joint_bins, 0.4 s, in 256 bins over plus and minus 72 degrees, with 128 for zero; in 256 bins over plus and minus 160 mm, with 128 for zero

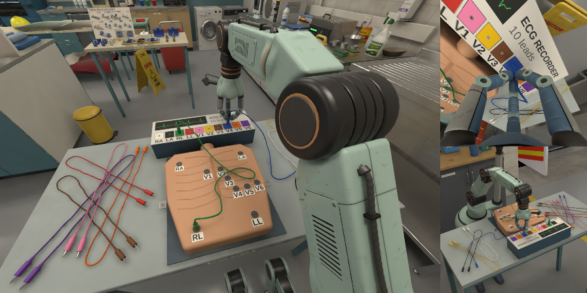R joints -5 23 57 -1 88 73, 566 48 128, -1 0 -100, 38 -92 -1, 6, tips 0 -10 147, 10 6 147, -10 5 147. Torso joints 87. Base. Head -13 46. Camera 80 192 484, 68 -16 -72, -22 -97 0

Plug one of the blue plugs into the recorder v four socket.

127 128 129 128 128 129 0 128 133 125 122 125 125 134 124 125 128 128 128 128 128 128
